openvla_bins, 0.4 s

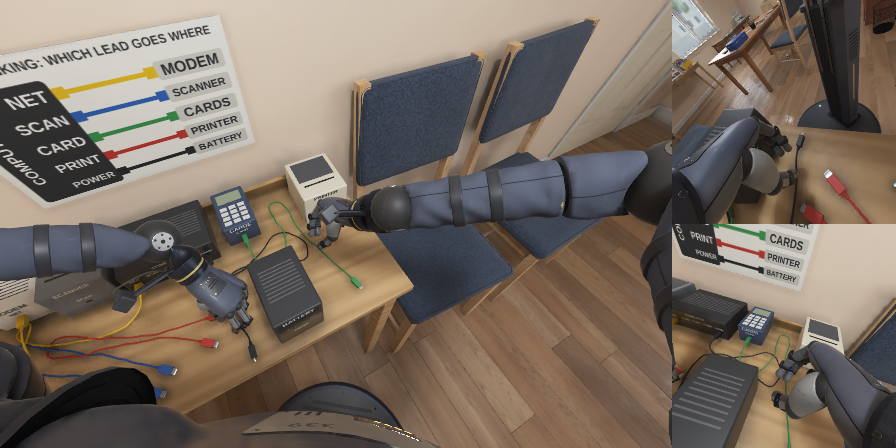R -38 29 622, -38 67 64, -41 -74 53, 20, tips 15 29 124, 24 64 125, 7 65 126, -10 40 66, -21 39 60. L -224 204 602, -6 68 73, -93 -31 22, 25, tips 15 -26 125, 23 -66 125, 7 -67 125, -10 -40 66, -21 -39 60. Base. Head 9 54. Camera 685, 0 -58 -81

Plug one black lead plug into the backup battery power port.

128 128 128 128 128 128 54 128 128 128 128 128 128 128 128 128 128 128 128 128 128 128 135 141 128 128 80 60 69 128 128 128 128 128 128 128 128 128 128 128 128 128 128 128 128 128 128 128 128
